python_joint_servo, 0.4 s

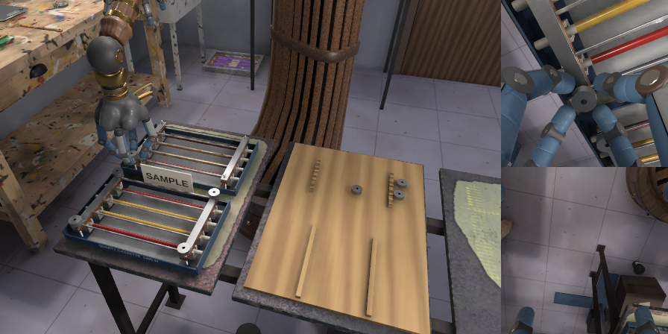R joints 84 65 -101 133 64 -100 -41, 462 -353 236, 0 0 -100, 0 100 0, 195, tips 0 -110 179, 109 0 179, 0 109 179, -109 0 179. L joints -36 80 120 67 -92 -58 -68, 776 175 68, 0 0 -100, -82 57 0, 35, tips 0 27 179, 27 0 179, 1 -28 179, -27 0 179. Torso joints 490. Camera 1049 1027 730, -48 -59 -65, -77 63 -1
right.servo_j([1.471, 1.127, -1.759, 2.324, 1.118, -1.742, -0.715])
right.gripper.move(0.195)
right.move_thumb(0.000, -0.110, 0.179)
right.move_index(0.109, 0.000, 0.179)
right.move_middle(0.000, 0.109, 0.179)
right.move_ring(-0.109, 0.000, 0.179)
left.servo_j([-0.621, 1.395, 2.099, 1.172, -1.607, -1.017, -1.194])
left.gripper.move(0.035)
left.move_thumb(0.000, 0.027, 0.179)
left.move_index(0.027, 0.000, 0.179)
left.move_middle(0.001, -0.028, 0.179)
left.move_ring(-0.027, 0.000, 0.179)
torso.move(0.490)

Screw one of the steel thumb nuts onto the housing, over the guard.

right.servo_j([1.471, 1.129, -1.756, 2.325, 1.121, -1.744, -0.714])
left.servo_j([-0.622, 1.394, 2.091, 1.170, -1.605, -1.025, -0.424])
left.gripper.move(0.036)
left.move_index(0.027, 0.000, 0.178)
left.move_middle(0.000, -0.028, 0.179)
torso.move(0.489)
